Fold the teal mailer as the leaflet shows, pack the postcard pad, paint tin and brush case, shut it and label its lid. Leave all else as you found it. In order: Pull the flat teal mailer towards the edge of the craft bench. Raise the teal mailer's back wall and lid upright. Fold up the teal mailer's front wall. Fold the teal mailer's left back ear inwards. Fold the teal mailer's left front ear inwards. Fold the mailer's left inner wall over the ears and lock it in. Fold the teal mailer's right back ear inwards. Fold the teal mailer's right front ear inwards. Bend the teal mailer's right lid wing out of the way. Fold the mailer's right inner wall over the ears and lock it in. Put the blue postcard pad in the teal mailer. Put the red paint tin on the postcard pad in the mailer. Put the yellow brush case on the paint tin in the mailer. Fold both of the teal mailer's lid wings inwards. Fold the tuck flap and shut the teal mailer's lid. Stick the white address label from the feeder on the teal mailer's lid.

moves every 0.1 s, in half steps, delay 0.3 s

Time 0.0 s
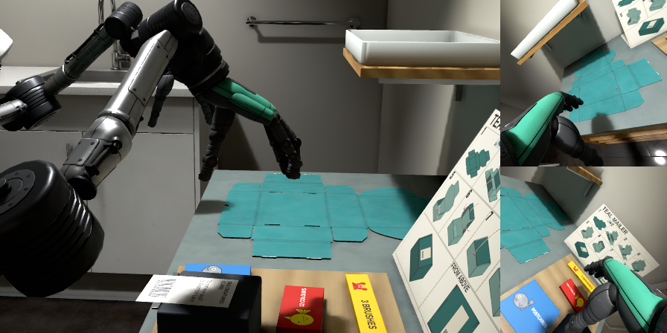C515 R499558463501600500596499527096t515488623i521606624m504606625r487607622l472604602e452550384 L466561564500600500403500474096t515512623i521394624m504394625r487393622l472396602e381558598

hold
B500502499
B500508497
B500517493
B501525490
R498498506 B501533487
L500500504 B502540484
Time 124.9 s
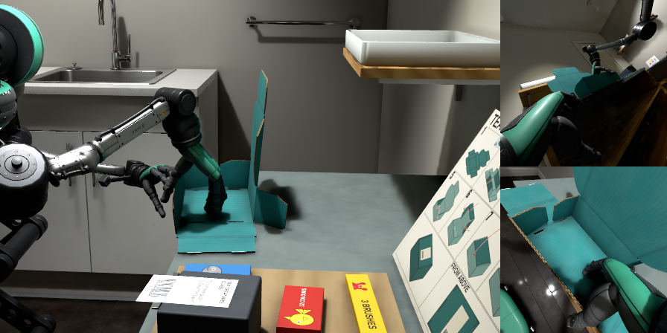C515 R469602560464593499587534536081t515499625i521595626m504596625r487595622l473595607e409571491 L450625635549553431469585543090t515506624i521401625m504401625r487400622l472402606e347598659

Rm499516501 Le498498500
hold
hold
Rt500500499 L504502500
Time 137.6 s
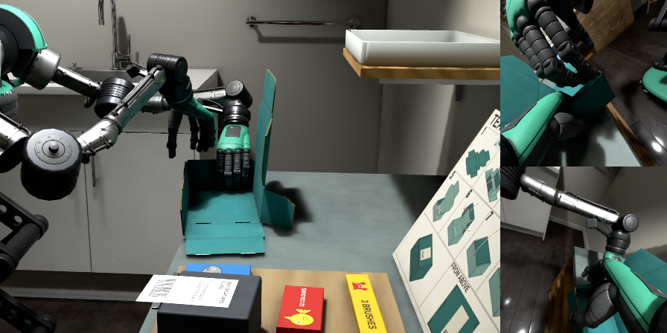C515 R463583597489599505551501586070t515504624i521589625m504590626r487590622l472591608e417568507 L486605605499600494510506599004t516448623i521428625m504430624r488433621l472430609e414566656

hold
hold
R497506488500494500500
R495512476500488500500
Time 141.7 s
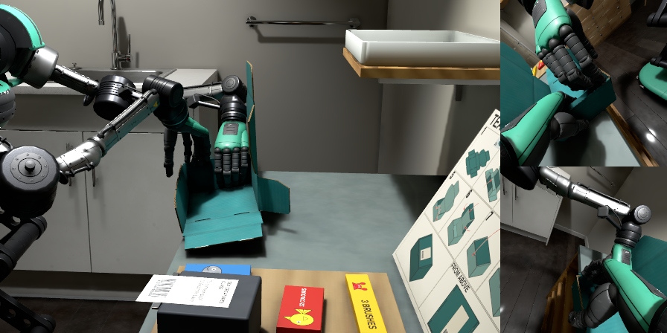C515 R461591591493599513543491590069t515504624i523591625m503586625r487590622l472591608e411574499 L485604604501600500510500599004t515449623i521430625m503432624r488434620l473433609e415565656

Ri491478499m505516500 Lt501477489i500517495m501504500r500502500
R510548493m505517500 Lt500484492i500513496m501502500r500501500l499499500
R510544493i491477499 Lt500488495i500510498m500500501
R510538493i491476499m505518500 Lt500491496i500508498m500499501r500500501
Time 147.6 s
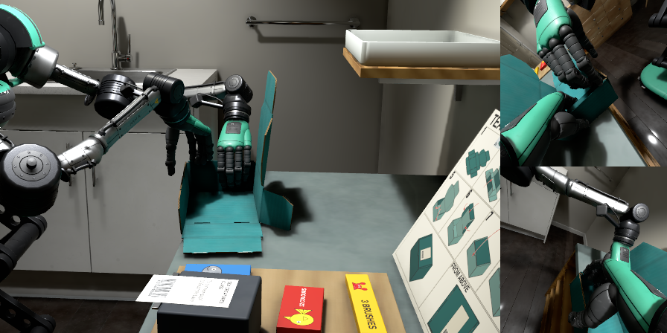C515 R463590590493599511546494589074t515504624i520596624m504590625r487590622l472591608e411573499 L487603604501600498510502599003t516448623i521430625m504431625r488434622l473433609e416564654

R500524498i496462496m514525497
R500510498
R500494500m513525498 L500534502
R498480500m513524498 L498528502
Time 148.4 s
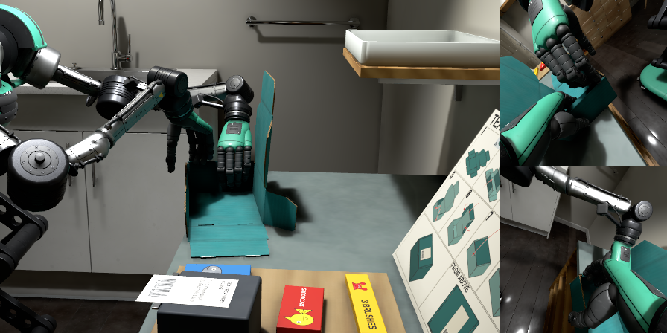C515 R463588589489599504546501589071t515504624i520593625m505587626r487590622l472591608e414572501 L487603604500600498511502599003t517447623i521428625m504431625r488434622l473433609e416564655

R472484426504552496500i502507502m498494500e456508423 L498508504504500500500
R481498415504554498500i503525504m489481502 L496508504502502500500
R493502405506556500500i504526503m489480502 L492508506502504502500
R500504398508556502500i504516500m494488500 L488508507502506502500
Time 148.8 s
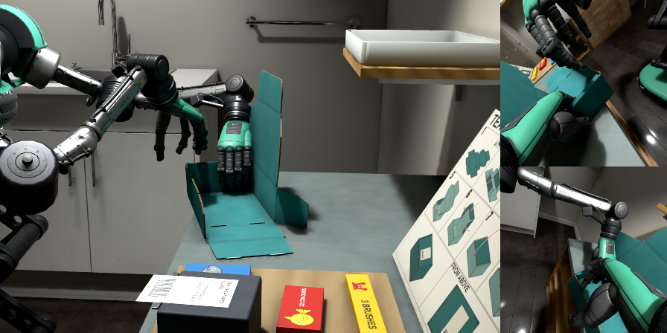C515 R459581581492599508565499576067t515504624i516559621m516613623r487590622l472591608e411571495 L487603604500600499511501599002t519445622i520425625m504430625r488435621l473433609e416564655

R510504392508550502500i502507500m498494500 L488508507502508500500
R520506389510544505500 L488508507502508500500t501472483i500523494r500502499l500501500
R534508392512536507500 L488508505502506502500
R540508402512528507500 L488508505502506502500
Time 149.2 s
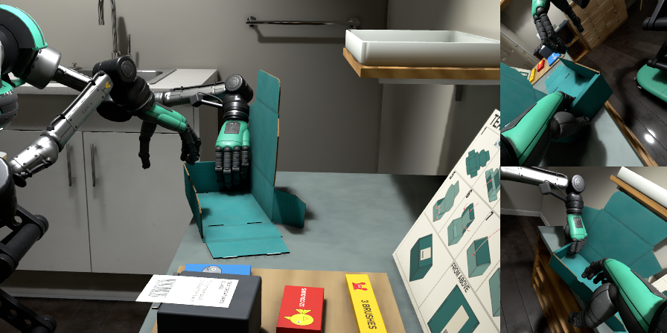C515 R458581561497599516590495543070t515504624i521588625m505591625r487590622l472591608e400572478 L486603605500600499514501599002t519445622i520425625m503430625r488435621l473433609e415565655

R528506439506516504500 L488508505502506502500
R509502478 L490508505502506502500
hold
hold
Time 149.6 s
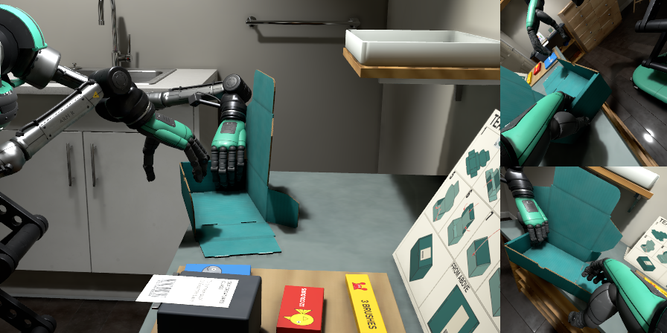C515 R465582540498597525598496520070t515504624i521589625m504589625r487590622l472591608e387569466 L484603606500600500518500598002t519445622i520425625m503431625r488436621l473433609e415565657

hold
hold
hold
R502502502
hold
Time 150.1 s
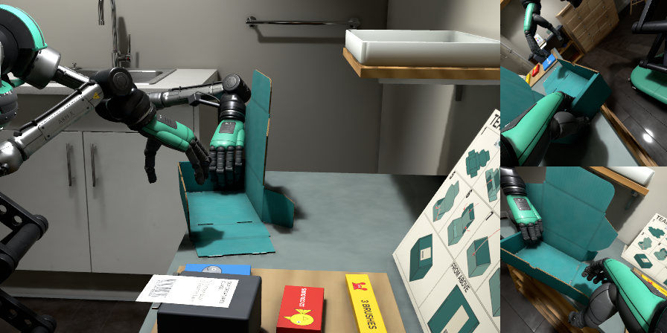C515 R465582539498597525598497519070t515504624i521589625m504589625r487590622l472591608e386568465 L483603606500600500520500598002t519445622i520425625m503431625r488436621l473433609e414565657

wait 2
R535506492492488504500 L498506502
R567510484484476507500 L498504502
R581516481482470507500
R577528480482472507500 L498502502
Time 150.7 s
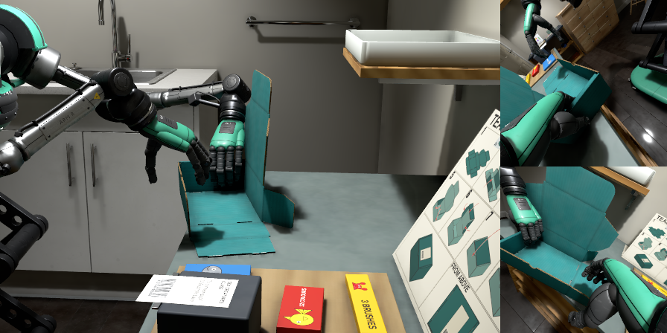C515 R465582539498597524598497519070t515504624i521589625m504589625r487590622l472591608e387568466 L483603606500600500520500598002t519445622i520425625m503431625r488436621l473433609e414565657

R563544484484476507500
R547558487488482503500
R527566492494490502500
R508564496 Lt500472482r500501500
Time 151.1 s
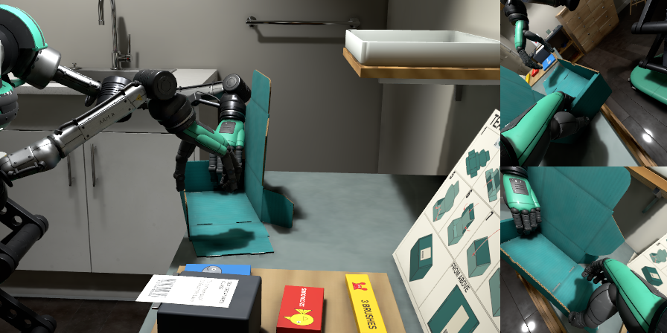C515 R482587534488599509591507540070t515504624i521589625m504589625r487590622l472591608e401566475 L483603606500600500520500598002t519445622i520425625m503431625r488436621l473434609e414565657

R498556500
R498548500
R498536500
R496528500
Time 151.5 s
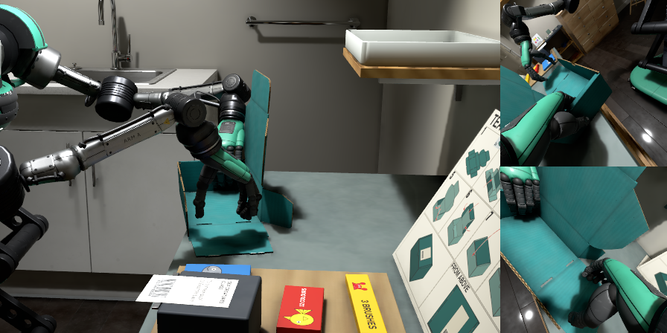C515 R487600533486599504588511546070t515504624i521589625m504589625r487590622l472591608e401569478 L483603606500600500520500598002t519445622i520425625m503431625r488436621l473434609e414565657

R488522499498504500500
R478518499498508502500
R468518496500510506500m500500502
R462518498500512508500
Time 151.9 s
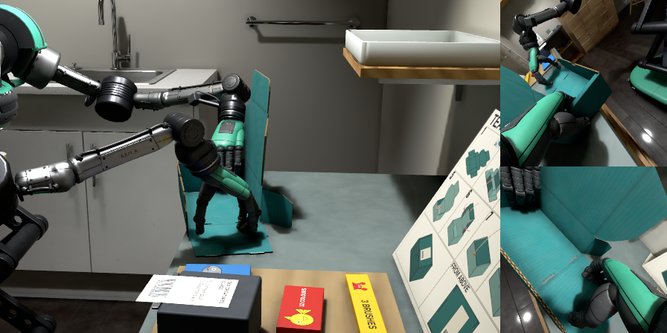C515 R487605533488599505589508545070t515504624i521589625m504589624r487590622l472591608e399571477 L483603606500600500520500598002t519445622i520425625m503431625r488436621l473433609e414565657

R456518497498514508500m500494502
R454518499498514508500m500491502 L500502498
R456518499499514510500m501489502
R458518500499514510500m501487502
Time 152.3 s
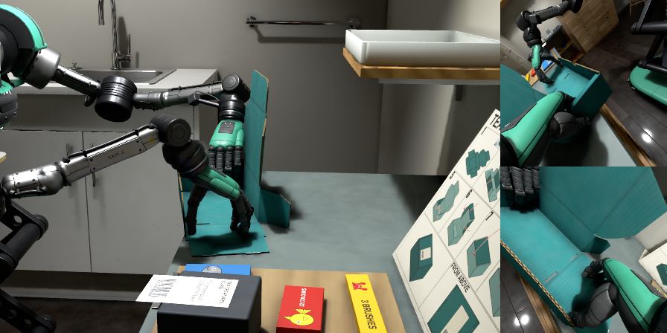C515 R482605533491599506592507538074t515504624i521589625m504597624r487590622l472591608e394572473 L482603607500600500520500598002t519445622i520426625m503431625r488435621l473433609e414565657

R462518500497512510500m501486501
R468518500497508510500m500486501
R480518501499504510500m500486501 L502502500
Rm500488501
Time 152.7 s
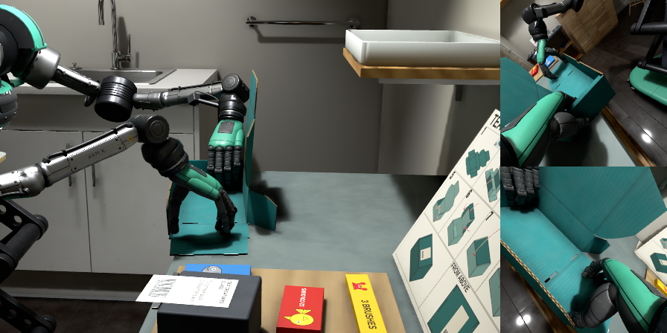C515 R475605533492599507595506529073t515504624i521589625m504596625r487590622l472591608e390572471 L482603607499600500521500598003t518446622i520427625m503430625r488434621l473434609e414565657

R492518498m500489501 Li500520495
hold
L502498500500500500500
hold
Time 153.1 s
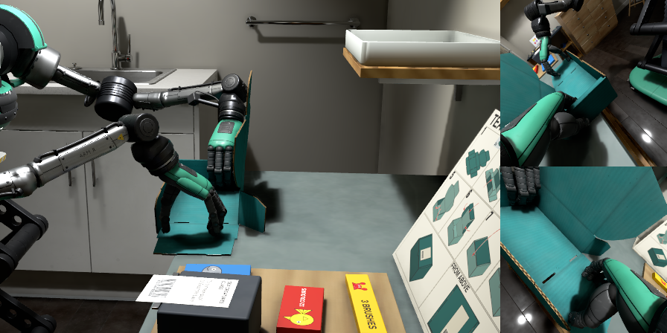C515 R472605533491599507596507526070t515504624i521589625m505589625r487590622l472591608e388572470 L482603606499600500521500598003t518446622i521427625m503430625r487432622l473434609e414565657

Rm499492501
hold
Rm499493501 L500498500500500500500
hold
Rm499494501
hold
Lt502472483
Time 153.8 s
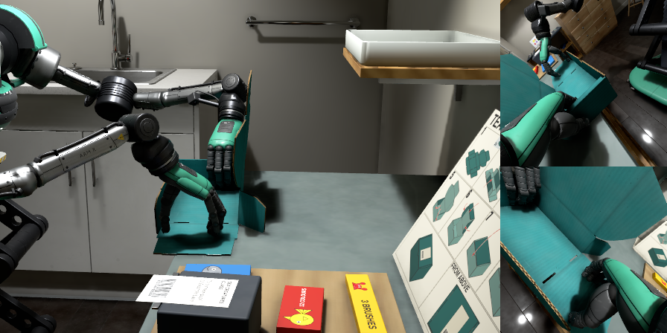C515 R472605533491599507596507526069t515504624i521589625m504588625r487590622l472591608e388572470 L482603606500600500522501598003t518446622i521427626m503430625r487432622l473434609e414565657

Rm499495501 L502502500t501486493i500510498m500504498r500502500
Lt500501500i500499500m500500501r500499500
Lm500499500l500499500
Rm499495501 Lt500501500i500499500m500499500r500498500l500498500
Rm499496501 Lt500501500i500498500m500498500r500498500l500497500
Lt499503499i500497500m500497500r500497500l500496500
L500500498t498517500i500492500m500491500r500492500l500491500
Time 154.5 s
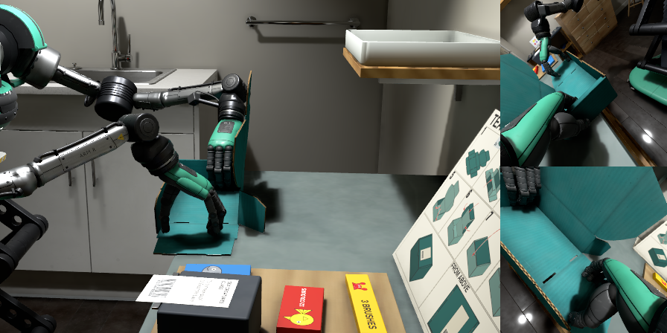C515 R471605533491599507596507526069t515504624i521589625m504588625r487590622l472591608e388572470 L482603607500600500522500598007t518448623i521425626m503428626r487431622l473433609e414565657

Lt498524501i500488500m500487500r500488500l500489500
Rm500497501 Lt498530502i500485500m501484500r500487500l500483500
Lt499528501i500487499m501487499r500486500l500486500
Li500494499m500494499r500492500l500492500
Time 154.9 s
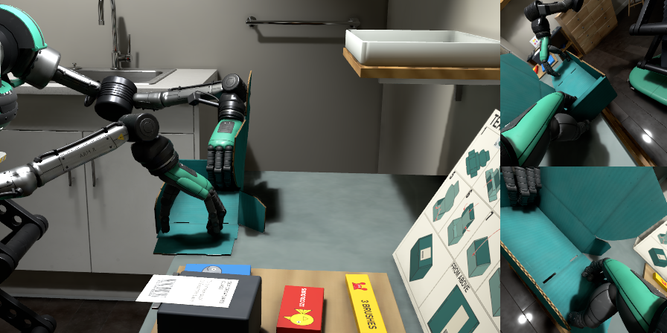C515 R471605533491599507596507526069t515504624i521589625m504588625r487590622l472591608e388572470 L482603607500600500521500598022t517457623i521419626m503422626r487425622l473426609e414565657

Lt499510500i500500499m500499500r500498499l500501500
Rm499497501 Li500503500m500503500r500503499l500503500
Li500504500m500504500r500504500l499500500
Rm499498502 Li500504500m500505500r500504500l499499499
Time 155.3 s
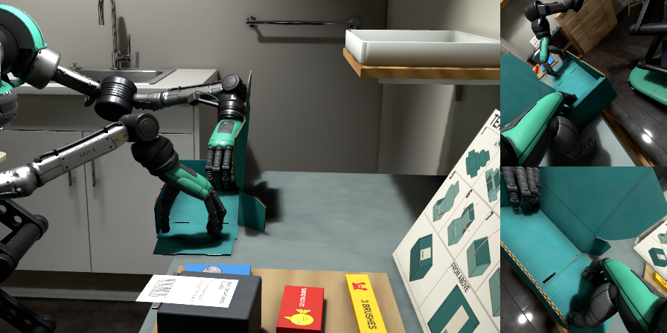C515 R471605533491599507596507526070t515504624i521589625m504588625r487590622l472591608e388572470 L482603606500600500521500598065t516486624i521405625m504407625r487411622l473410609e414565657

Li500505500m500505500l499499499
L502494498500498500500i500504500m500504500l499498499
Rm500498502 L502484498i500504500m500504500l499497499
L502470500500498500500i500504500m500502500
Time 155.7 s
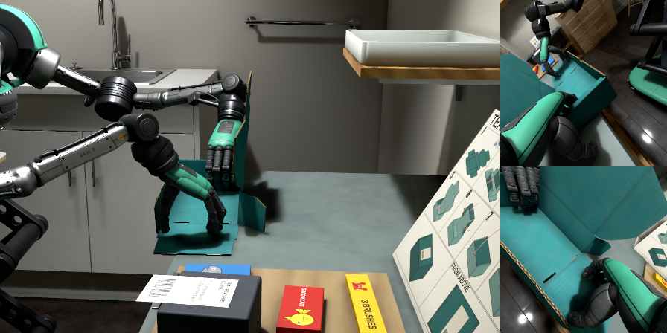C515 R471605533491599507596507526070t515504624i521589625m504589625r487590622l472591608e388572470 L482603607500600500521500598064t515489624i521409625m504411625r487415622l473415610e414565657

L500460498502498500500
R494518498500502508500 L498450496502492500500
Rm499499502 L496440494500486500500
L497440480500482500500
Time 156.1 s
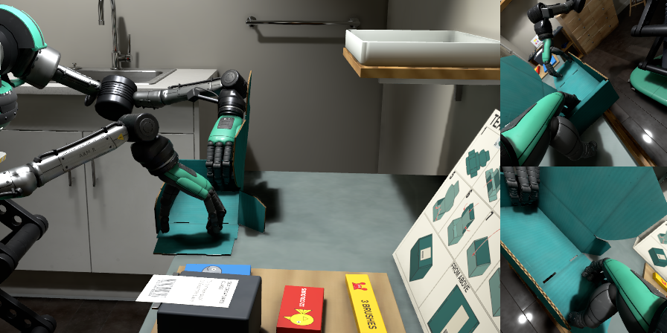C515 R471605533491599507596507526070t515504624i521589625m504589625r487590622l472591608e388572470 L482598606500600500520500598059t515489624i521415625m504416625r487416621l473417611e415564658

L500450458500482500500
R494510496 L501468442500484500500
R494500496 L502488432500488500500
R496488498 L504504430502492500500
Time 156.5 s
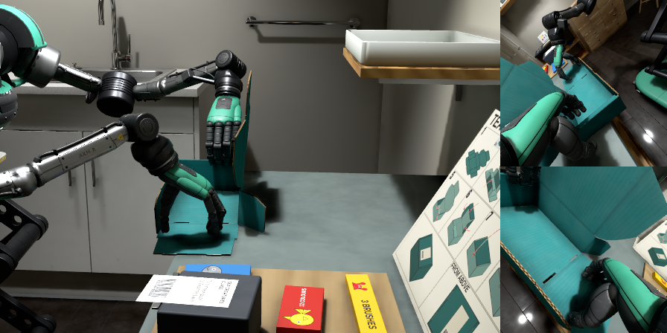C515 R471605533491599507596507526070t515504624i521589625m504589625r487590622l472591608e388572470 L481588605500600500512500599058t515489624i521416625m504416625r487416621l473417611e415562659

R498478498 L502512432500494500500
R505470486504502498500m500500499 L499526448
R512470467512506493500 L498546470
R521478451519508489500 L499560486500500500500
